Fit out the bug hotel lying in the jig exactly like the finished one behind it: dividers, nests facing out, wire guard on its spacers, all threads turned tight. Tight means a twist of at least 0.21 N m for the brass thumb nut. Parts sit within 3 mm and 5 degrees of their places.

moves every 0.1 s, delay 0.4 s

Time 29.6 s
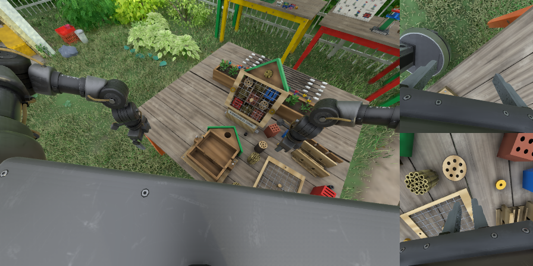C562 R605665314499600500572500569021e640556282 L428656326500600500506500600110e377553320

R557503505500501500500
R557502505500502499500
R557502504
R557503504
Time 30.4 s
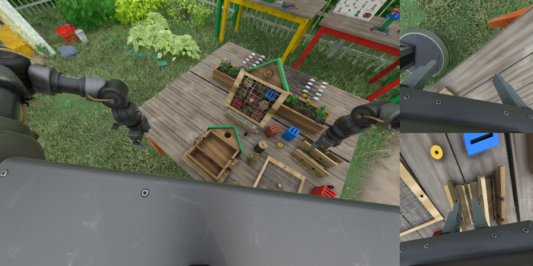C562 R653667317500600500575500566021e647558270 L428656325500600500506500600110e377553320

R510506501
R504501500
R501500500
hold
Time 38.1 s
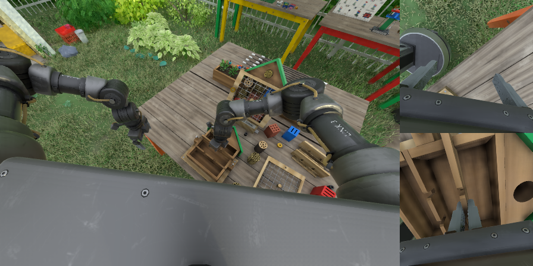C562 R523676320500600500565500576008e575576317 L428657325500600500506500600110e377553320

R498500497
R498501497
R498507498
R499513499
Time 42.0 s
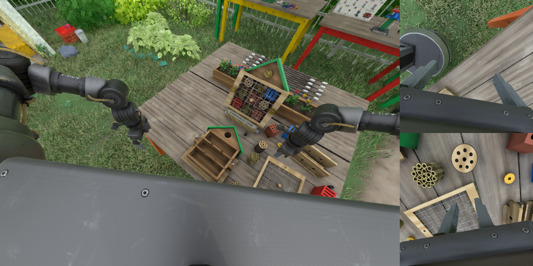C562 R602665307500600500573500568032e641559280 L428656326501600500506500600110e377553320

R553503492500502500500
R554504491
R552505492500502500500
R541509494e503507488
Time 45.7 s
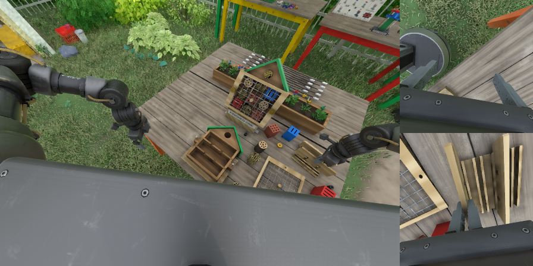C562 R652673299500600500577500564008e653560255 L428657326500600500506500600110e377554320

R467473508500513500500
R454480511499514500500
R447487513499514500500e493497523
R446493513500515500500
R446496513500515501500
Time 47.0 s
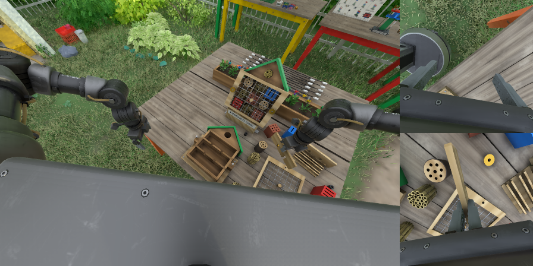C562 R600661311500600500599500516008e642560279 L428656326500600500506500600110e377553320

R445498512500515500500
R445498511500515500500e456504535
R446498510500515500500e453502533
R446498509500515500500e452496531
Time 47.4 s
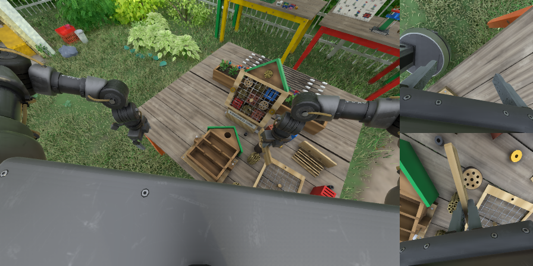C562 R581660316500600500600500498008e631563291 L428657326500600500506500600110e377554320

R445498508500515501500e451497527
R444498506500515501500e447498524
R444498502500515500500e446497521
R445498499500514500500e444496518
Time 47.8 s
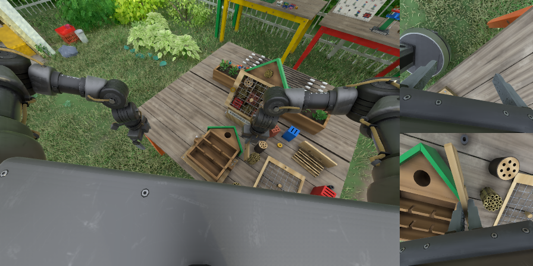C562 R558660321500600500597500477008e614565306 L428656325500600500506500600110e377553320

R445499495500514500500
R446502491500515500500e447503509
R451507489500514500500e450504505
R465513492501511500500e463508501
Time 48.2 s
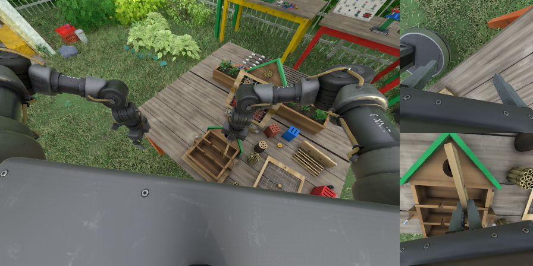C562 R535659323500600500590500456008e592564316 L428657325500600500506500600110e377553320

R481517495501508500500e479513498
R493513498500505501500e492511498
hold
R500501499
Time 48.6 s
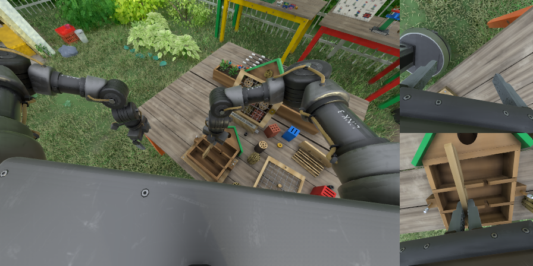C562 R514661319500600500580499439008e570565321 L428657326501600500506500600110e377554320

R500500499
hold
hold
hold
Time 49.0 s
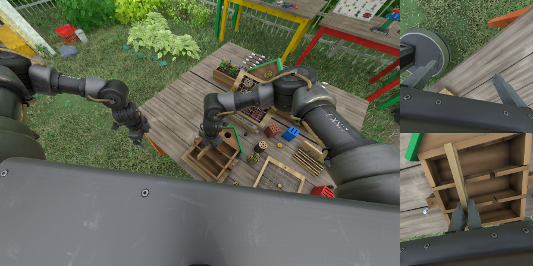C562 R511665319500600500576500435008e564568320 L428657325500600500506500600110e377554319

R500499500502500499500
R500499500503500497500
R499498499504500497500
R499499499503500497500
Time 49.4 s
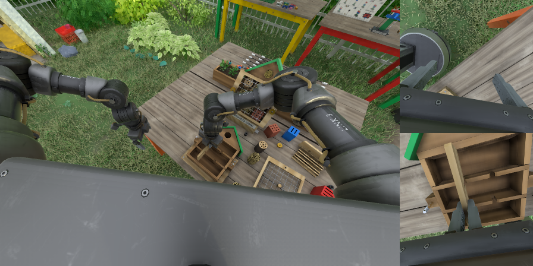C562 R511666319500600500576500435008e565569320 L428657326501600500506500600110e377554320

R500505499502500498500
R500510500
R499509498
R498504497499500501500
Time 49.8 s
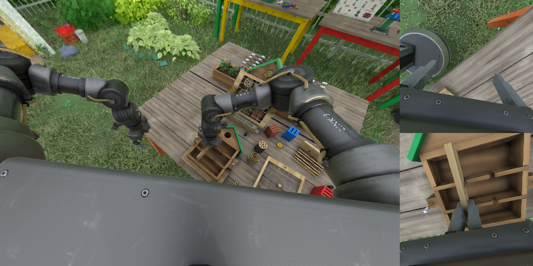C562 R511665318503600504576500435008e562568320 L428657326500600500506500600110e377554320

R499503498497500503500
R500506500495500504500
R500513500496500504500
R500519499
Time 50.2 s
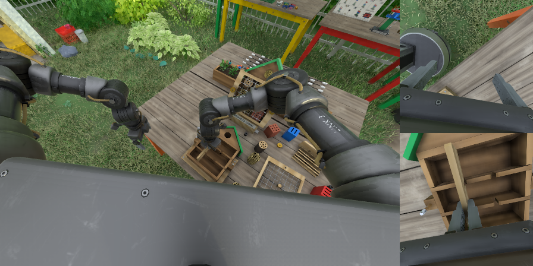C562 R510668318504600505576500435008e560570320 L428657325500600500506500600110e377553319

R500523499
R500523500
R500520500
R500517500
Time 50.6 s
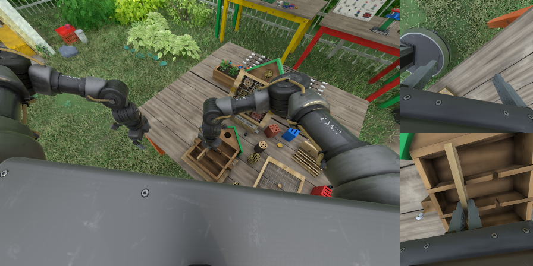C562 R510672318500600500576500435008e563573319 L428657325500600500506500600110e377553319

R500510500
hold
hold
R500500500500500500518
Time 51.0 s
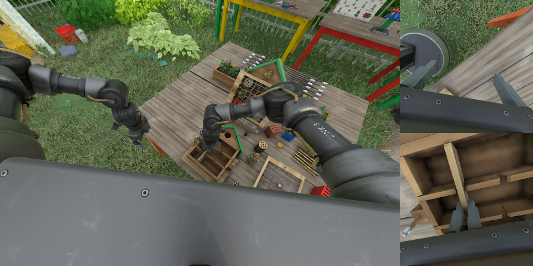C562 R511681318500600500576500435008e563579317 L428657325501600500506500600110e377553320

hold
hold
hold
hold
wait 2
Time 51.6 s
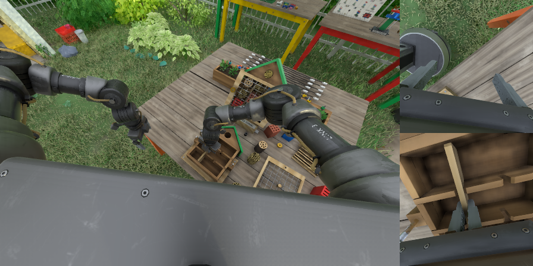C562 R510683318499600500576500435008e562581316 L428657326500600500506500600110e377554320

hold
R500497500
R500483500
R502467500500498500506e505474509
R506456500500494500500
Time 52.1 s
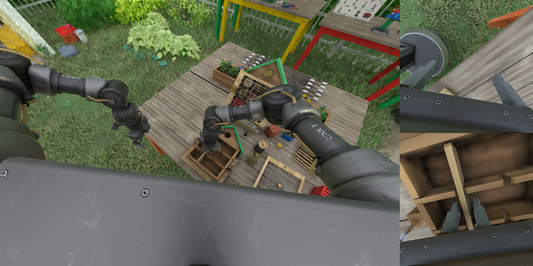C562 R510683318500600500576500435026e562581316 L428657325500600500506500600110e377554320

R513454499500489500500
R528465499499487500500
R544481498499487500500
R553495498499487500500
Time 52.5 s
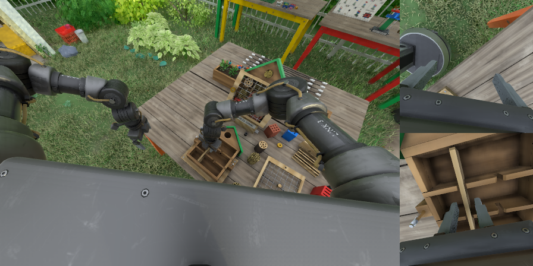C562 R511673318499600500577501436032e563576318 L428656325500600500506500600110e377553320

R556501498500487500500
R557503498500487499500e552493488
R556502497500487500500e549491485
R556502498500486500500
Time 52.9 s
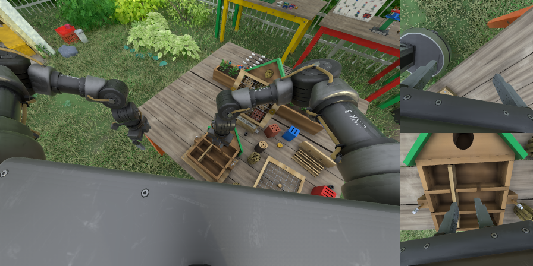C562 R527661318499600500588501453032e581563320 L428656326501600500506500600110e377553320

R556503498500486500500
R556503498500487500500
R557503498500487500500
R556503498500487500500
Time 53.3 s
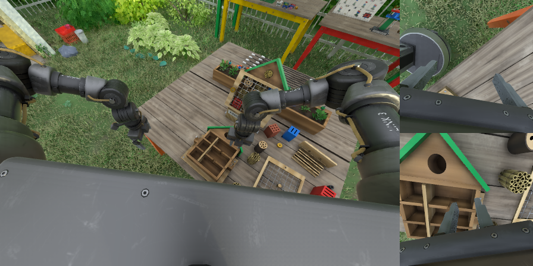C562 R547662317499600500595501468032e596561315 L428657325501600500506500600110e377554320

R556503498500486499500
R556502498500486499500e540499465
R556502498500487500500e537498464
R557503497500487500500
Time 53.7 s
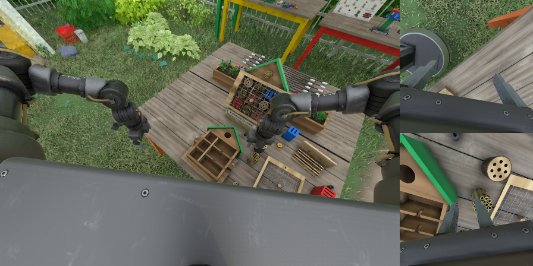C562 R570664316499600500599501487032e616558305 L428657325500600500506500600110e377554320

R556502498500486500500e528498466
R556502498500486500500e525502466
R555503498500487500500
R555503498501487500500
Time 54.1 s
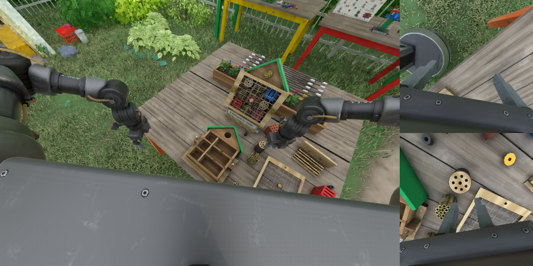C562 R594665315500600500600500506032e633557291 L428657326501600500506500600110e377553320

R555503498501486499500e515502473
R555502498500486499500
R556502498500487500500
R556502499500487500500
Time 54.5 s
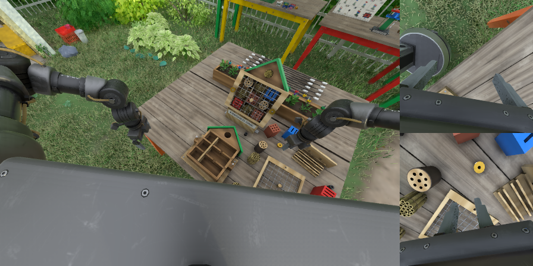C562 R617666314499600500597501525032e643556278 L428656326500600500506500600110e377553320

R555503498500486499500
R556503498500486499500
R554505498500487500500
R542509499500489500500
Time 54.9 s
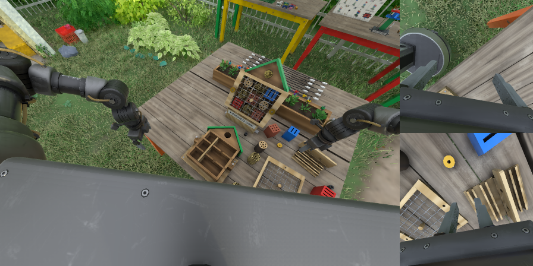C562 R640667313499600500590501543032e648557268 L428657326500600500506500600110e377554320

R528512499500492499500
R514509500501495499500
hold
hold
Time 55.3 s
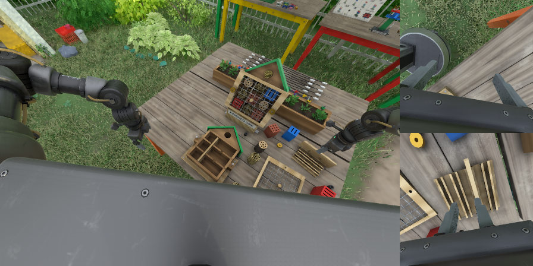C562 R663669312499600500580501559032e649558267 L428657326500600500506500600110e377554320

R500499500
hold
hold
R500513500
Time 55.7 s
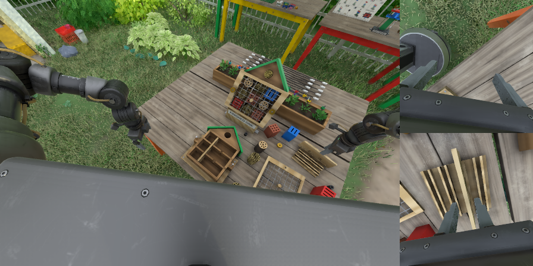C562 R668672312500600500577500564032e647561269 L428657325500600500506500600110e377554319

R500524500
R500529500
R501525500
R500515499
R500505500500500500500
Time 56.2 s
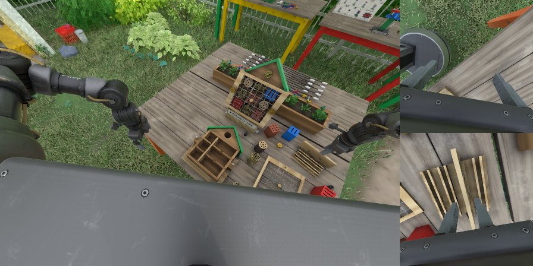C562 R668673312500600500577500564032e647562270 L428657326500600500506500600110e377554320

hold
R500499499500500500468
R500500499
hold
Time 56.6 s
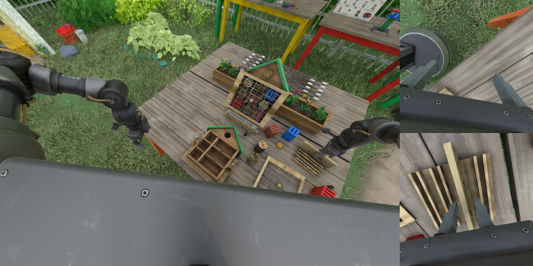C562 R668683312500600500577500564032e643570273 L428657325500600500506500600110e377554319

R500500500
hold
hold
R500498500
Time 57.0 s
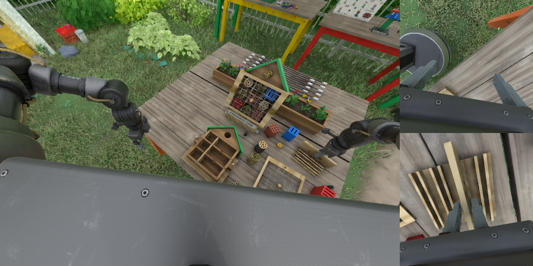C562 R668683312500600500577500564013e643570273 L428657326500600500506500600110e377554320

R500490500
R500481500
R500477500
R500478500
R499485500
hold
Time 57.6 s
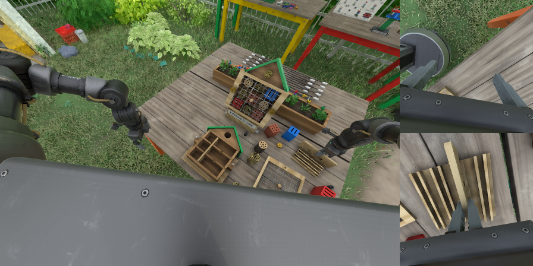C562 R668682312500600500577500564008e644569272 L428657325500600500506500600110e377554320

R500499500
hold
hold
hold
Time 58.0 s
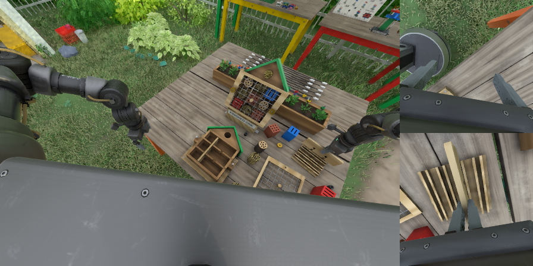C561 R668674312500600500577500564008e647563270 L428657326500600500506500600110e377554320

R487492499500504500500
R473486499500508500500
R458484498500512500500
R449487498500514500500
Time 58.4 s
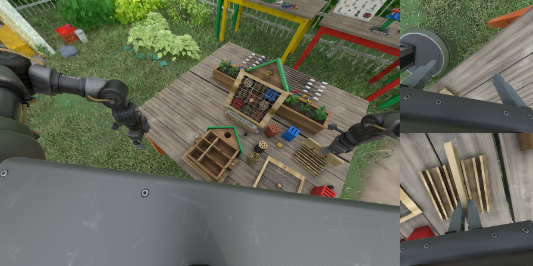C562 R668673312500600500577500564008e647563270 L428657325500600500506500600110e377554320

R445490498500515500500
R444491498500515501500
R444492498499514501500
R444493498499515501500
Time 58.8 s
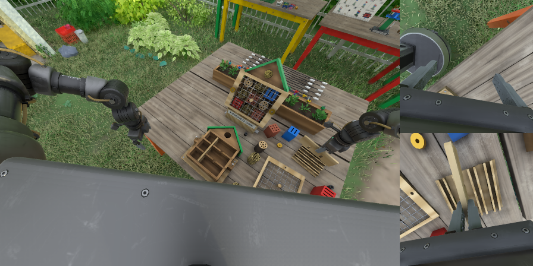C562 R656669312500600500584500554008e649559266 L428657326500600500506500600110e377554320

R444493498500515500500
R444492498500515500500
R444492497500515500500
R444493498500515501500
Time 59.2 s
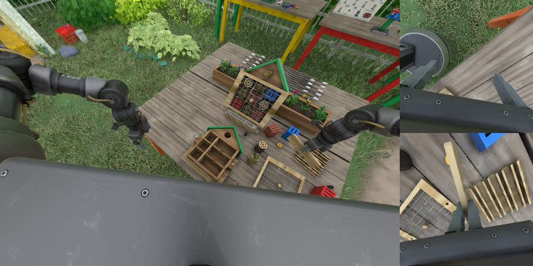C562 R633665311500600500594500535008e650558265 L428657326500600500506500600110e377554320

R443493498500515501500e481502531
R444492498499515500500
R445492498499515500500
R444493498500515500500
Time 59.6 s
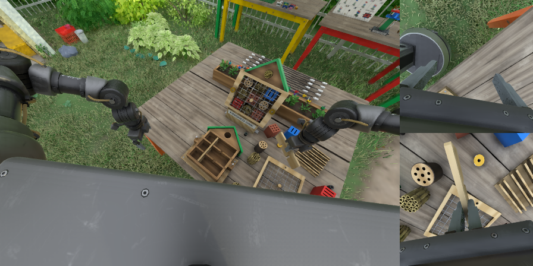C562 R607661310500600501599500512008e644560275 L428657326500600500506500600110e377554320

R444493497500515500500
R445492498500515500500e459502539
R444492498500515501500e453492541
R444492498500515500500e450492539
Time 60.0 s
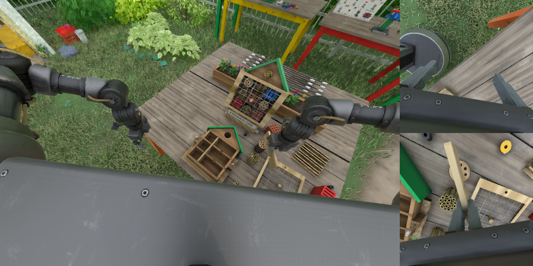C562 R586659310500600500600500493008e637561286 L428657325500600500506500600110e377554320

R443492498500515500500e446492536
R444494498500515500500e442489533
R445497497500515500500e442495527
R445501497499516500500e443505520
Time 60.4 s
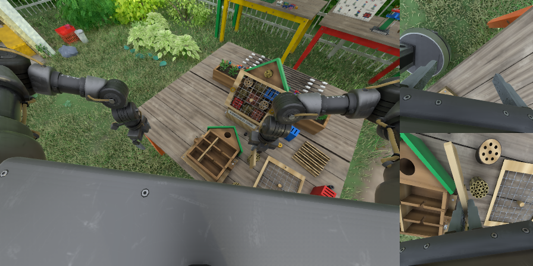C562 R563655309500600500596500472008e620561302 L428656326500600500506500600110e377553320

R448511498500515501500e447515513
R454522498500514501500
R470526499500512501500
R486525499500509500500
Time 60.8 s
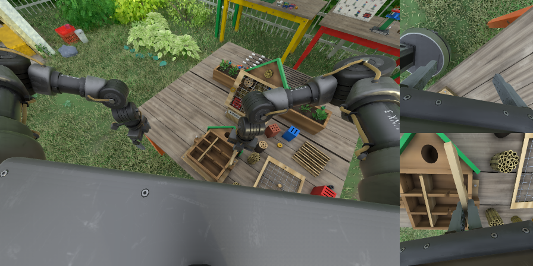C562 R540654308501600500588500452008e597558316 L428656325500600500506500600110e377553320

R497516500
R500507500
hold
R500500500500501500500
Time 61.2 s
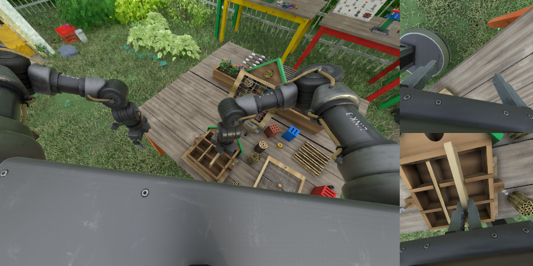C562 R524662307500600499577500437008e578566319 L428656325501600500506500600110e377553319

hold
hold
hold
R500499499502500499500
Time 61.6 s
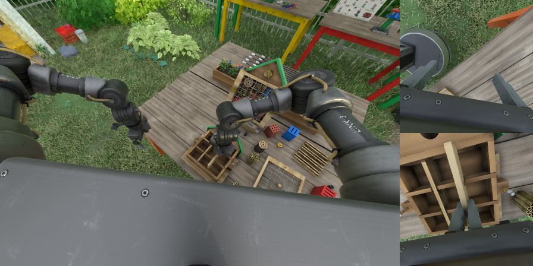C562 R523665308500600500576500435008e577570319 L428656326500600500506500600110e377553320

R499498499503500498500
R498498499504500497500e485494503
R498500500503500497500
R499505500502500498500
R500509499e494505499
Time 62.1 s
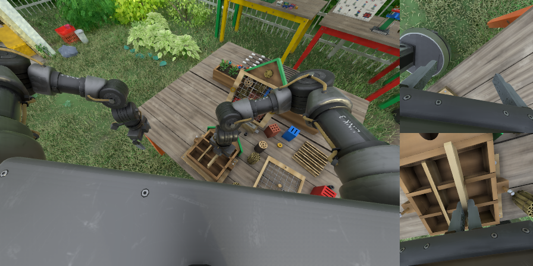C562 R523665307501600502575500434008e575570319 L428656325500600500506500600110e377553320

R500507497e497502500
R499504497
R499503498497500502500
R500506500495500504500
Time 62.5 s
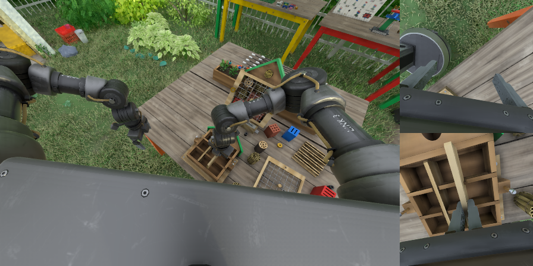C562 R523666307504600505575500434008e572569320 L428657326501600500506500600110e377553320

R500512500496500504500
R500519500
R500523500
R500523500
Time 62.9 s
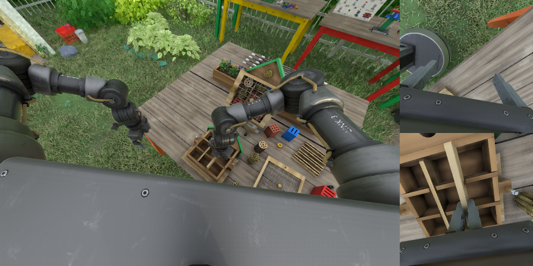C562 R523668307503600503575499434008e571570319 L428656325501600500506500600110e377553320

R500520500
R501517500499500501500
R500509500
R501503500500500500500
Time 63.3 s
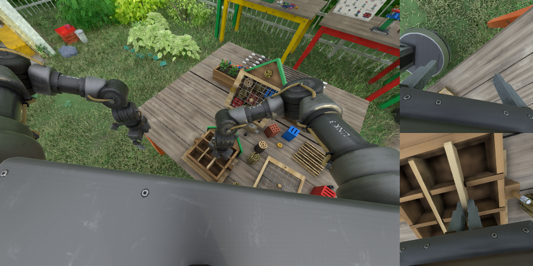C562 R523676307500600500575500434008e574576318 L428656326500600500506500600110e377553320

hold
hold
R500500500500500500518
R500500500
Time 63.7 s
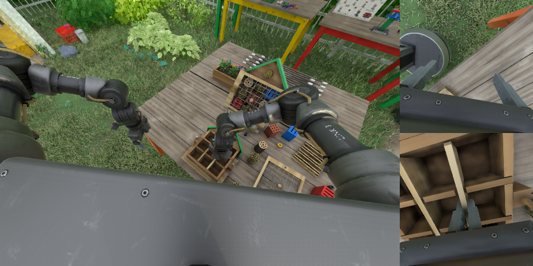C562 R523682307500600499575500434008e575581316 L428656325500600500506500600110e377553319

hold
hold
R500497500
R500485500500501500500
